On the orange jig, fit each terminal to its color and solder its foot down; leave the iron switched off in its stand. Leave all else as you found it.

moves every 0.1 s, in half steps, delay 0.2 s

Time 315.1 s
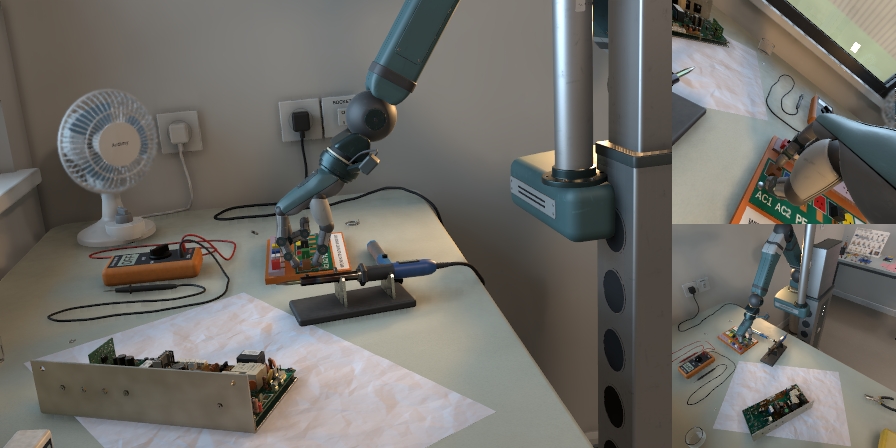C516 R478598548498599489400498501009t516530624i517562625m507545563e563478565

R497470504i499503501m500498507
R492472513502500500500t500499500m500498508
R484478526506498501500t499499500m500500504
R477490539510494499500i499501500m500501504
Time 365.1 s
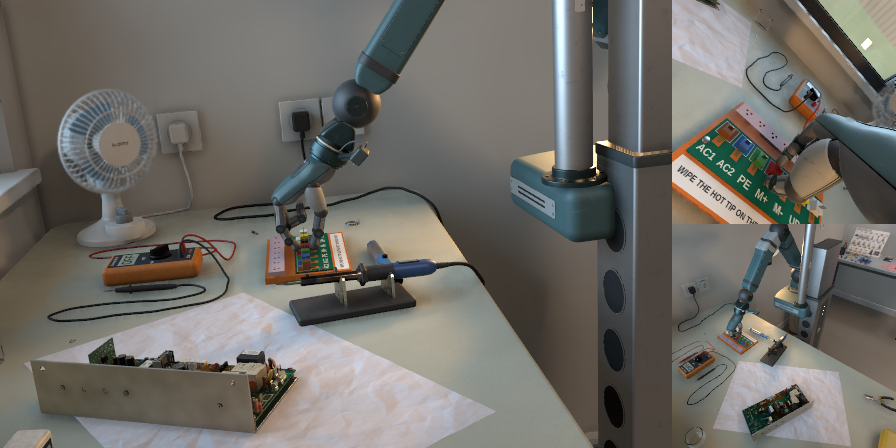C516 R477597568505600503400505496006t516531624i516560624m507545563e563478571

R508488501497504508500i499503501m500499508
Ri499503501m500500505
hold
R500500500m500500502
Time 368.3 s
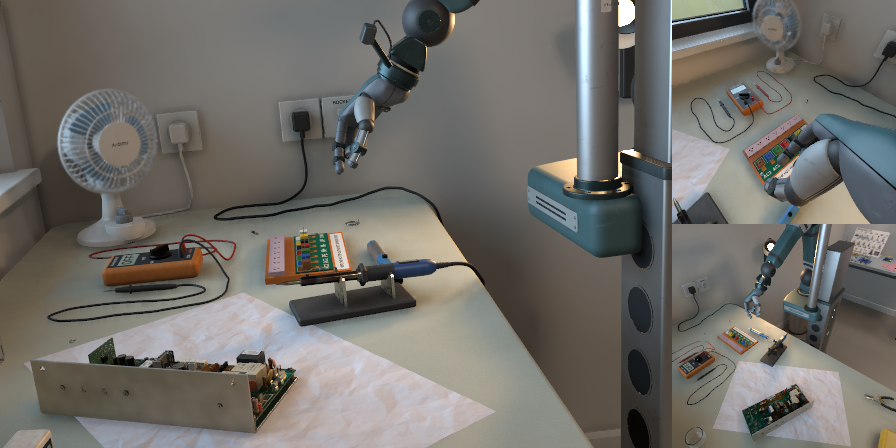C516 R498563548470578446447534578011t515528624i515565626m506543574e603462551

B441500499
B447500498
B456500498
B466500499
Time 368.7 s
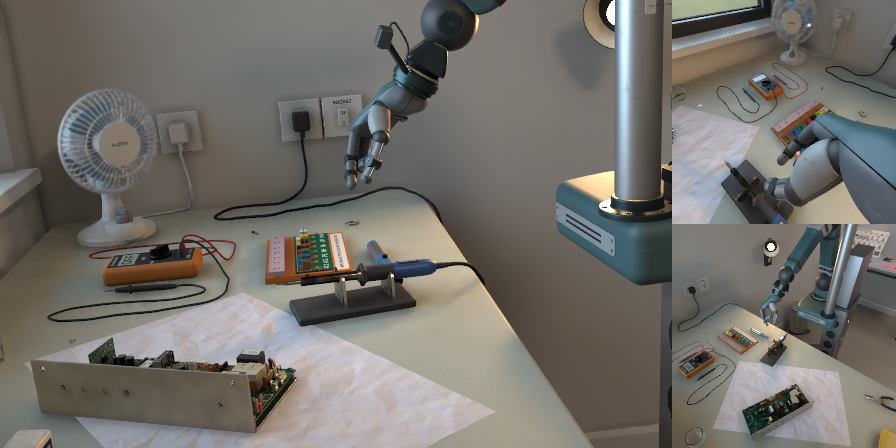C516 R502563522469578446448533578011t515528624i515565626m506543574e607462524

B478500499
B490500500
B498500507
B500500520
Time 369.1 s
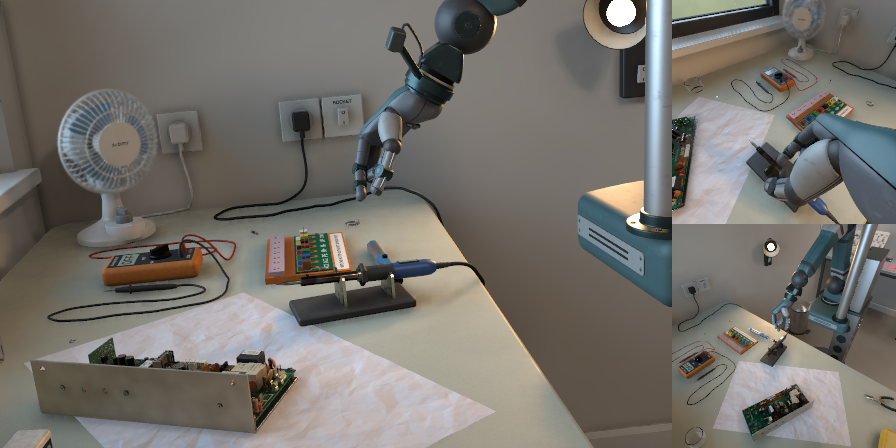C516 R504563507469578446448533579011t515528624i515565626m506543574e610462509

B499500536
R501500496 B497500549
R500500498500500500500 B496500559
B496500566
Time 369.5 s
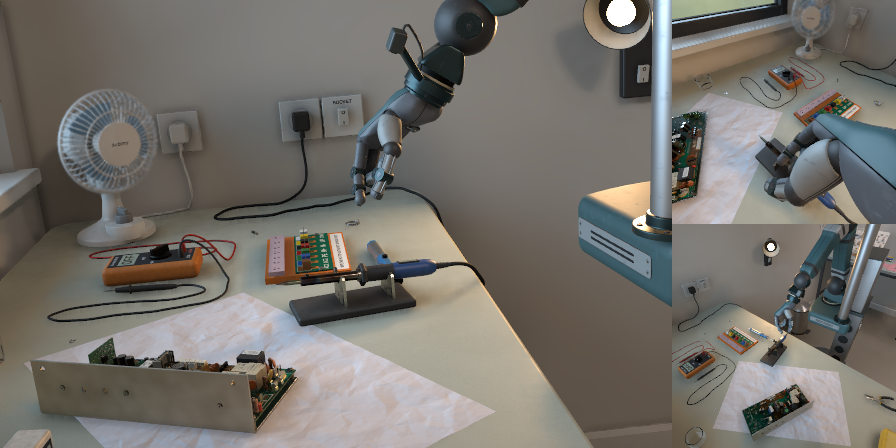C516 R503563500472578444444534576011t515528624i515565626m506543574e609462507

B496500571
R500500500 B496500572
B496500569
B496500564
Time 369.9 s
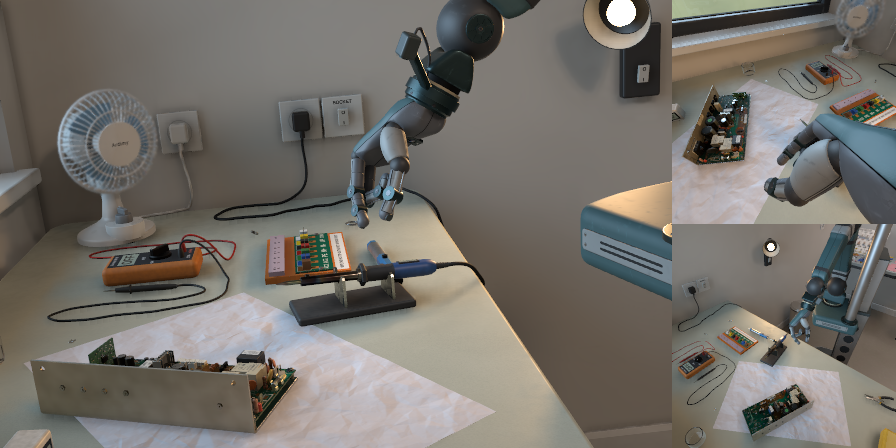C516 R504563478482578441432534565011t515528624i515565626m506543574e607462502

B496500556
B497500545
B498500533
B499500518
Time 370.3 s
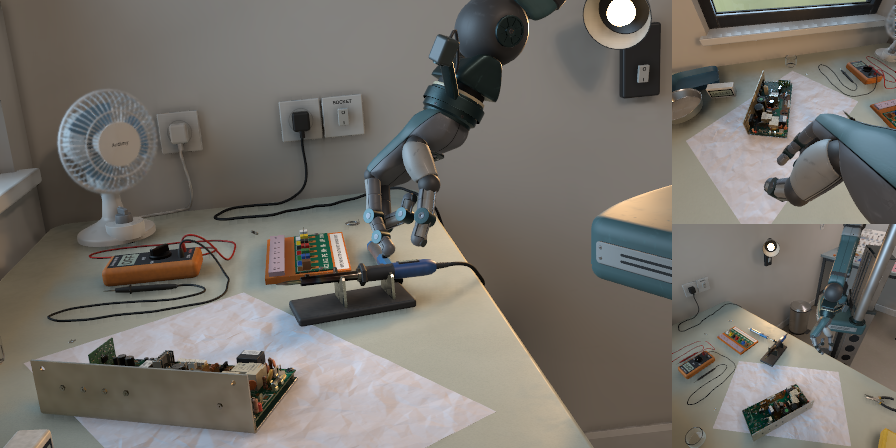C516 R511563449496578438419534548011t515528624i515565626m506543574e606462496

R500498502
hold
hold
hold
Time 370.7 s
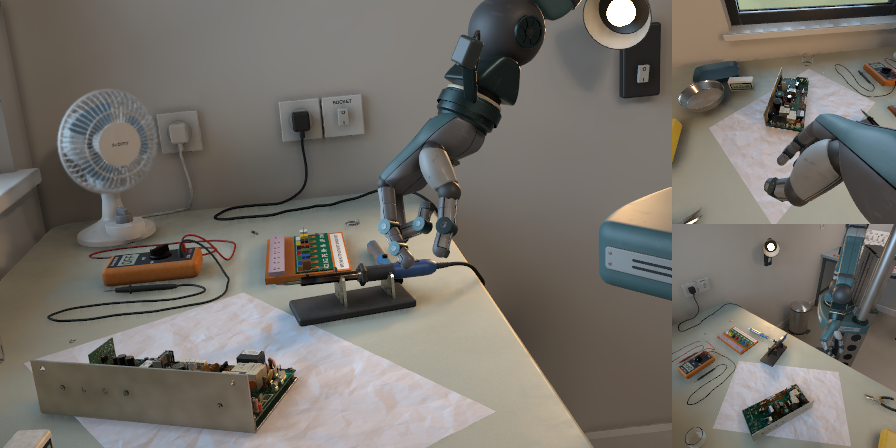C516 R514563441500578438416534543011t515528624i515565626m506543574e606462494

Ri500501500
Rt500496501i500505501m500500503
Rt499485502i500517502m499504520
Rt500471501i502528501m499524542
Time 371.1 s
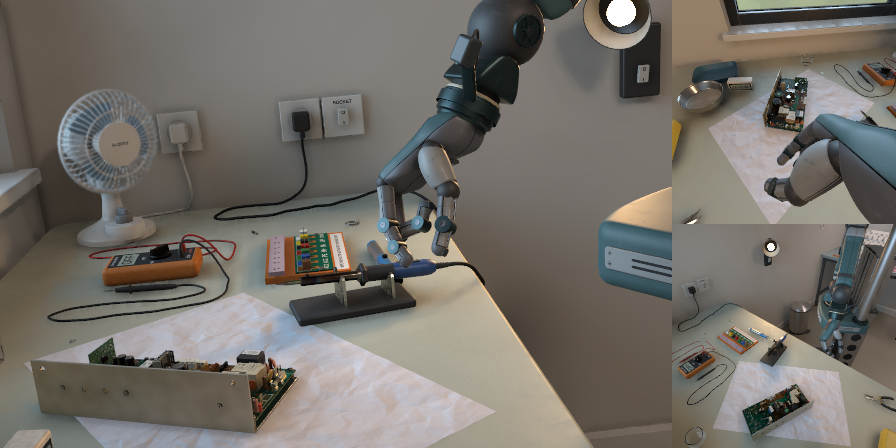C516 R514563441499578438416534543012t515528624i515566626m506543574e606462494

Rt500467499i505532498m499547545
Rt501473497i507523497m501558530
Rt500485497i505513497m501538510
Ri504505499m502522501
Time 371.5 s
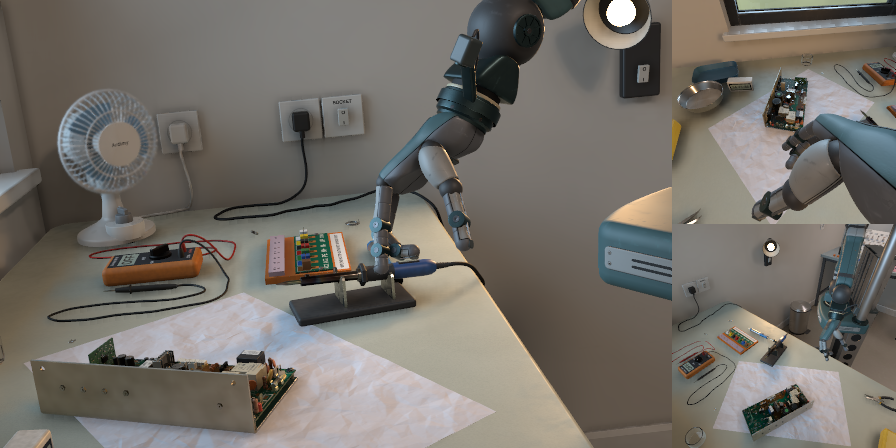C516 R514563441499578438416534543074t515497626i518598626m505574621e606462494

hold
Rt500504501i501496501m500495500
R500502512500502498500t500511501i500485501m500489499
R498504528503506496500t500515501i500485501m500489500
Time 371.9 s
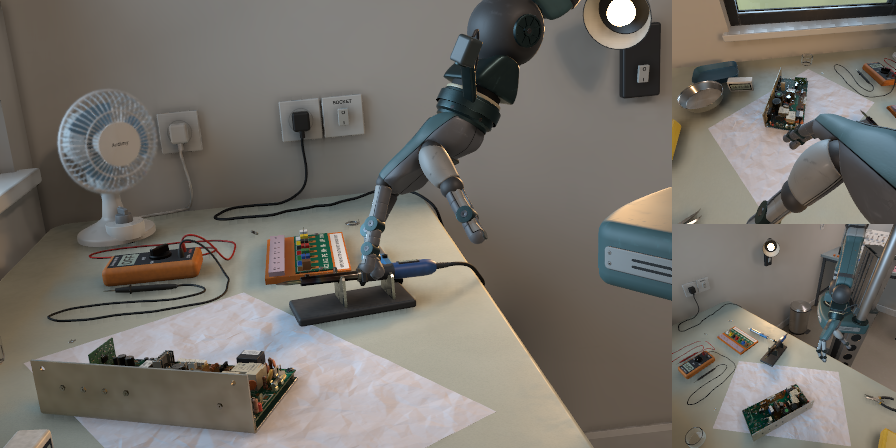C516 R514563441499578438416534543096t515488623i523606624m507606626e606462494

R497506554505510491500t500513500i500489500m500488500
R498510580508514487500t500511500i501489500m500488500
R497514602508520483500t500512500i500489500m500488500
R495516616509524479500t500513500i500489500m500488500
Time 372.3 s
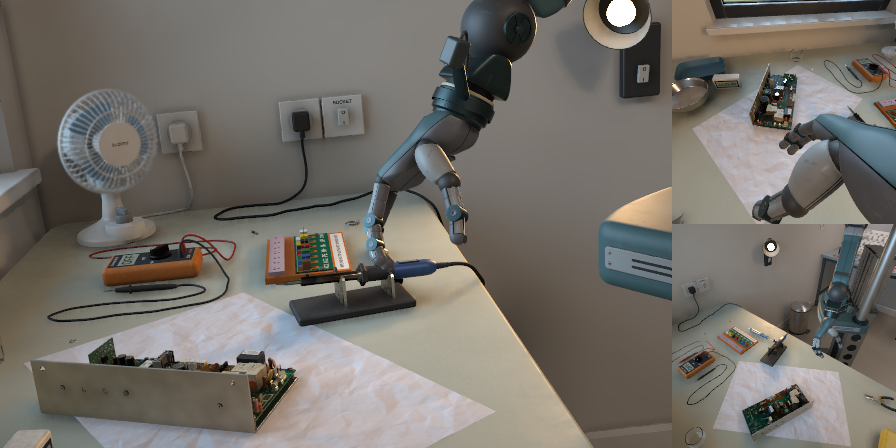C516 R514564450500580440421536549071t515504624i523589626m506590625e606462495

R494516624509526479500t500511500i500489500m500488500
R494516626507526479500t500509500i500495500m500495500
R495518628505526476500t500502500i500495500m500495500
R495518628503528476500t500503500m500498500
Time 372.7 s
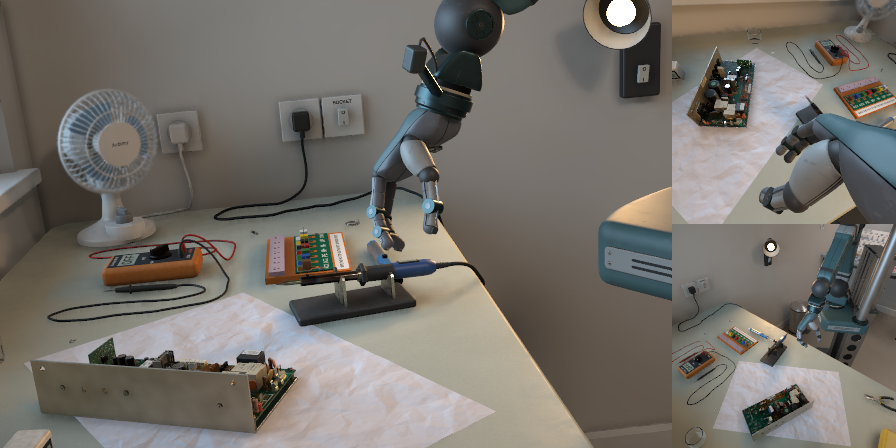C516 R514567471501583444435543562046t515516624i524577626m506577625e606462498

R495518630501528476500i500496499m500497499
R495518630501526478500i500499500m500499500
R496522623499524480500
R498526611497522479500i500501500
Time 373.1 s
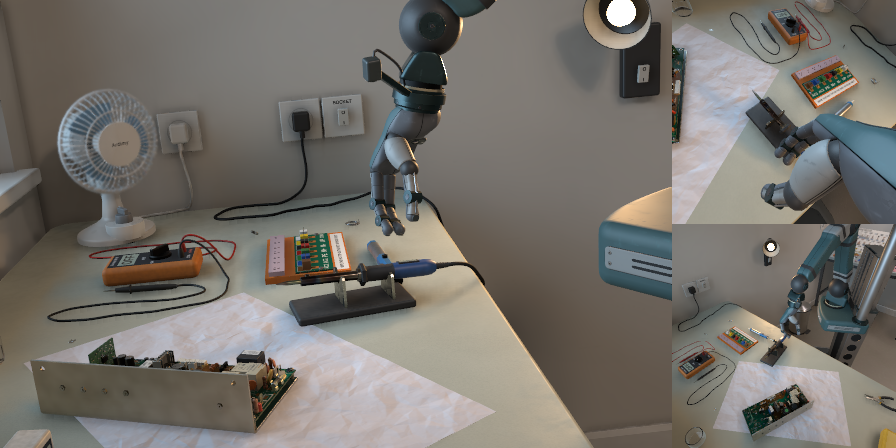C516 R513571497505584445457551575037t515521625i524572625m506573625e599463501

R497540584498518486500
R499556552499510492500
R501552524499504496500
R501538510
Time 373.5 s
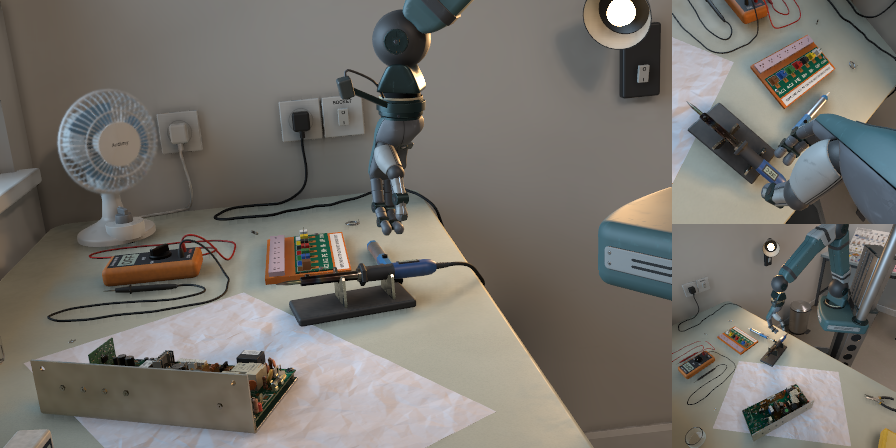C516 R512578521507582443479557579036t515521625i524572625m506572625e589467508

R500522502
hold
hold
hold
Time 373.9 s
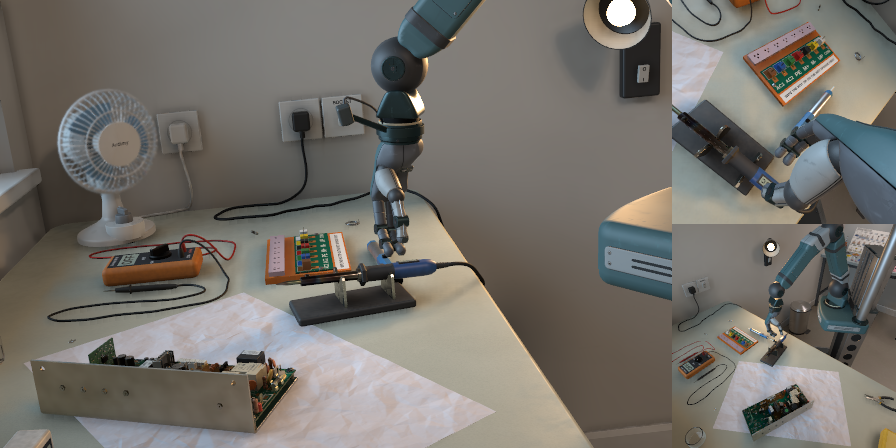C516 R512586523508581442480558579036t515521625i524572625m506572625e583470511

R501508494
R502516486
R503524480500498500500
R503528480500496500500
R502526482
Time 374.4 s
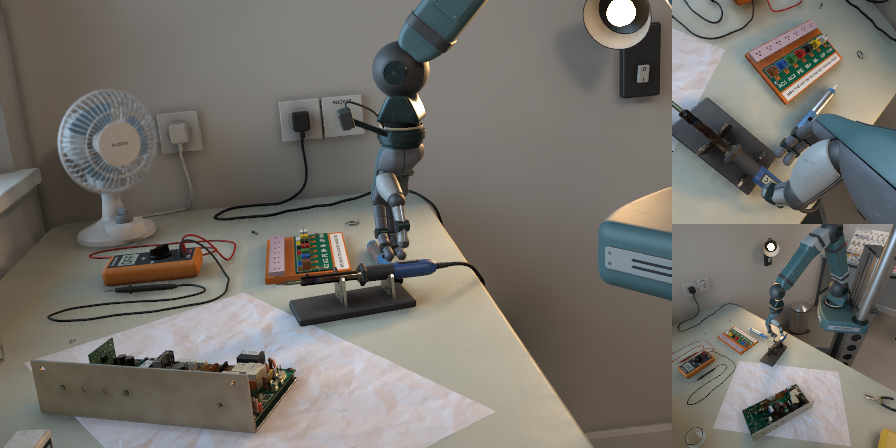C516 R512587521508581442480558579036t515521625i524572625m506572625e582470511

R502520486500498500500
R503510492
hold
R500500500
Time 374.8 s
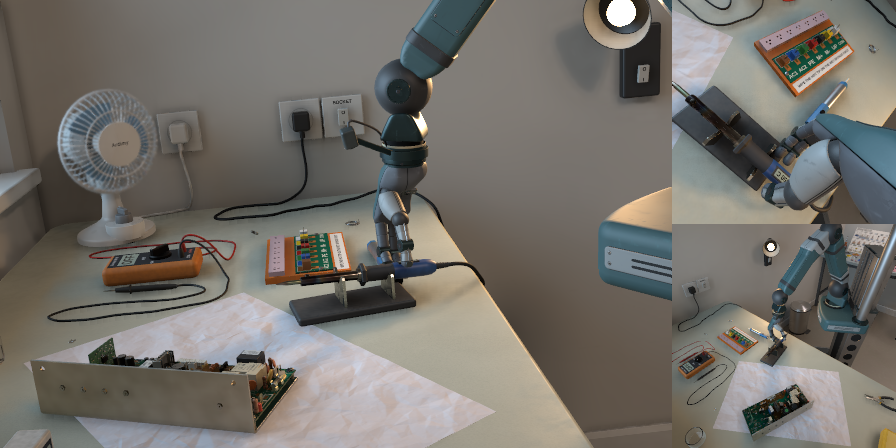C516 R513593517509581443478558579036t515521625i524572625m506572625e579472510

Rt500505500i500496500m500495500
hold
Rt500505500i500496500m500495500
Rt500505500i500496500m500495500
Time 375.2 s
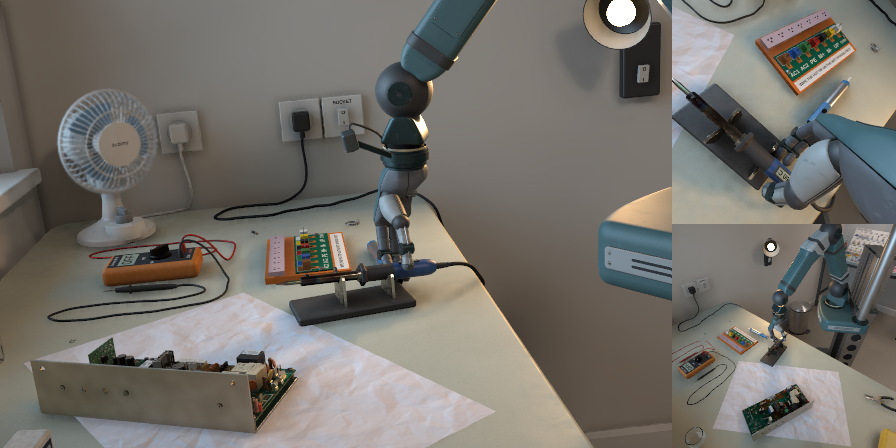C516 R513593517509581443478558579031t515524625i524570625m506570625e579472510

Rt500505500i500496500m500495500
Rt500505500i500496500m500495500
Rt500499500i500496500m500495500
Ri500496500m500500499
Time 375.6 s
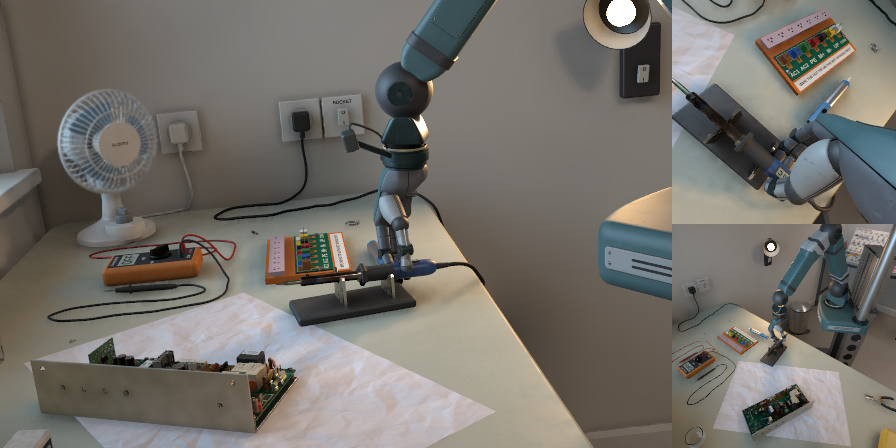C516 R513593517509581443478558579021t515528625i524565625m506564626e579472510

Ri500495500m500500499
Rt500509498i500499500m500497499
Rt501520495i499494498m500491497
Rt502528490i498490496m499487495
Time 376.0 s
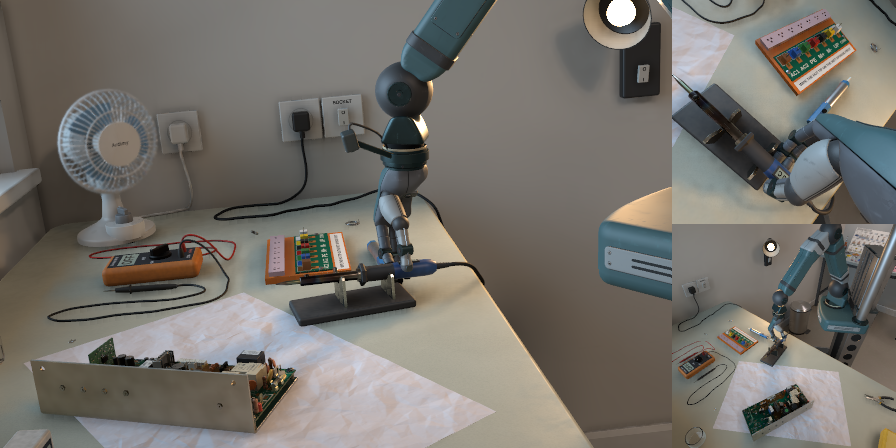C516 R513593517509581443478558579021t515527625i524562626m506563625e579472510

Rt503529489i498488495m499486494
Ri498487495
Rm499486494
hold
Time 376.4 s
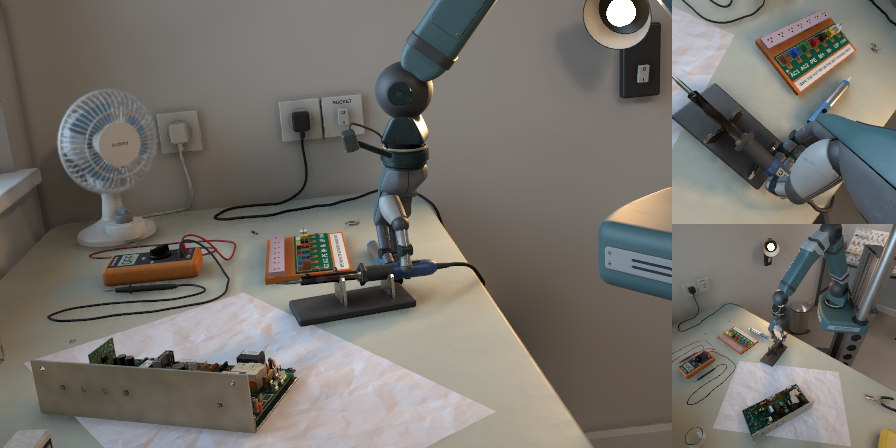C516 R513593517509581443478558579016t515530624i524562625m506562625e579472510

hold
R500488500
R500474500
R500454500
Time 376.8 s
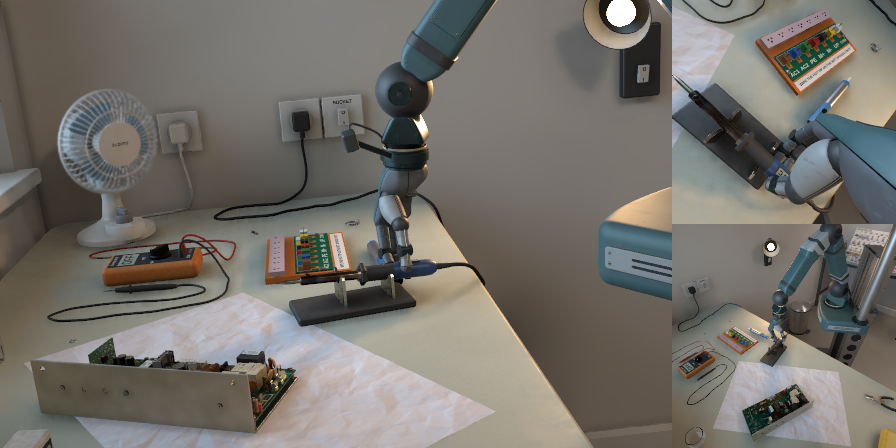C516 R513593517509581443478558579016t515531624i524562625m506562625e579472510

R500438500
R500446500
R500466500500498500500
R500484500
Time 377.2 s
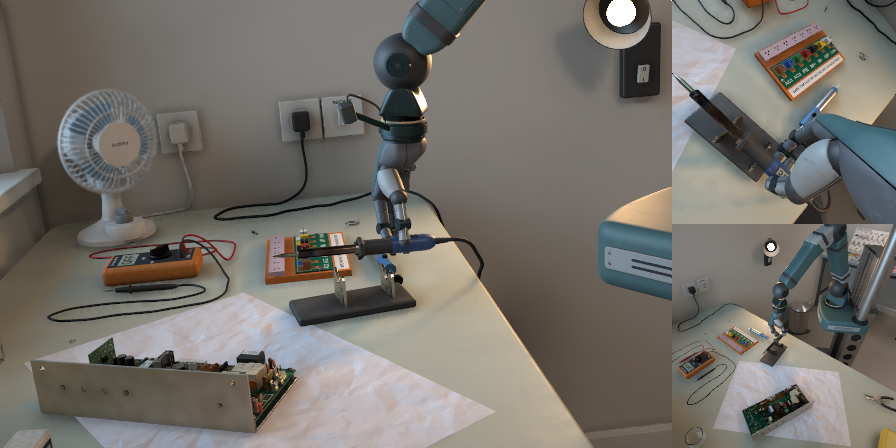C516 R513582517509581443478558579016t515531624i524562625m506562625e584469509

hold
hold
hold
R503488496
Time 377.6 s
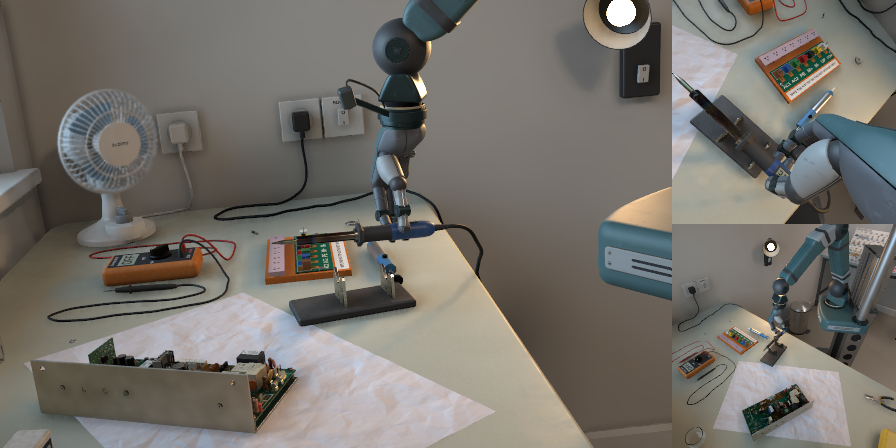C516 R513579517510581443477558578016t515531624i524562625m506562625e587468508

R506476489
R505478458499494496500
R502484422499488492500
R498486389499482490500
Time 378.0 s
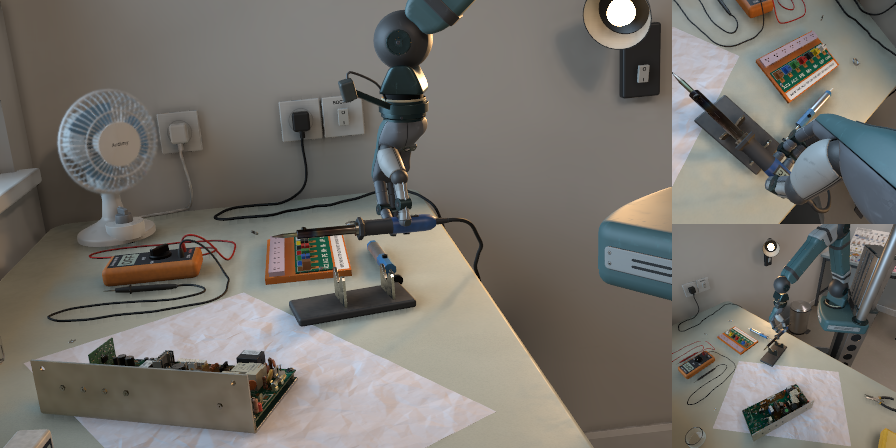C516 R514576515510581443477558578016t515531624i524562625m506562625e589467507

R499482367499478490500
R500482357500476488500
R501482355502476488500
R500482357504478488500
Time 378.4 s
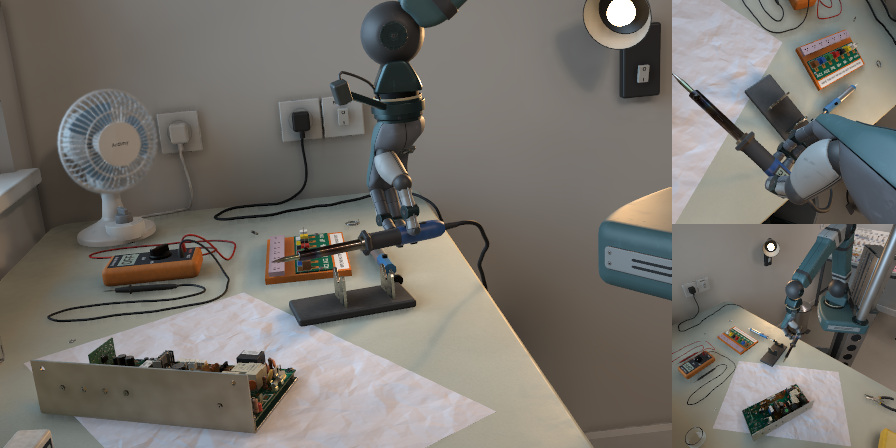C516 R514573489525579444471561574016t515531624i524562625m506562625e589467501

R500482357504480488500
R500482357506480489500t503527490m500485493
R500482357506480489500
R498482359508482489500
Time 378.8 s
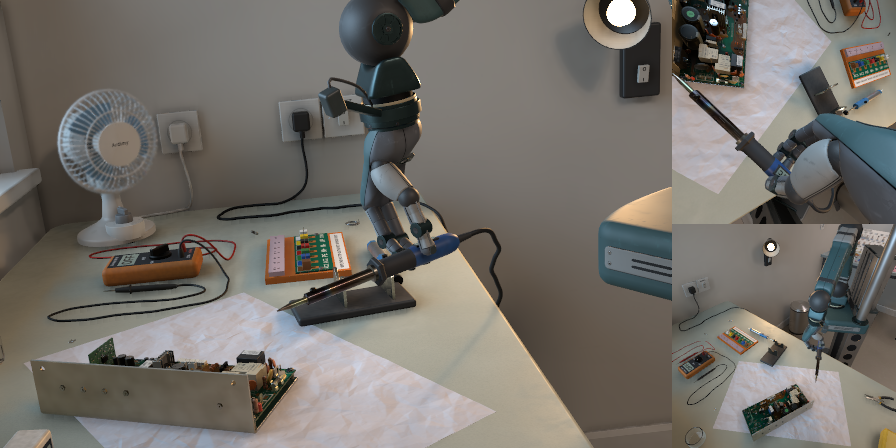C516 R515569457540578452465562570016t515531624i524562625m506562625e584469490

R498482359507484491500
R498482359509488491500
R498482361509490491500
R497484365509490493500
